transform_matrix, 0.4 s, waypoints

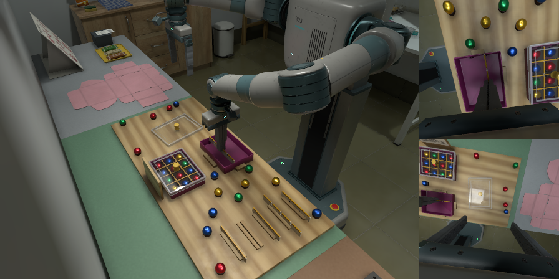R 500 -296 266, 0 0 -100, 0 -100 0, 128. L 513 7 62, 0 0 -100, 100 1 0, 2. Base. Camera 965 698 791, -39 -66 -64, -85 53 -3
right matrix: 1.000 -0.001 -0.002 0.500 -0.001 -1.000 0.000 -0.296 -0.002 0.000 -1.000 0.266; gripper: 0.128
left matrix: -0.007 1.000 -0.004 0.513 1.000 0.007 0.001 0.007 0.001 -0.004 -1.000 0.062; gripper: 0.002
base: 0.000 0.000 0.000

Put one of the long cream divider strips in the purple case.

right matrix: 1.000 -0.001 -0.001 0.500 -0.001 -1.000 -0.001 -0.295 -0.001 0.001 -1.000 0.266
left matrix: 0.004 1.000 0.000 0.512 1.000 -0.004 -0.001 0.007 -0.001 0.000 -1.000 0.050; gripper: 0.000
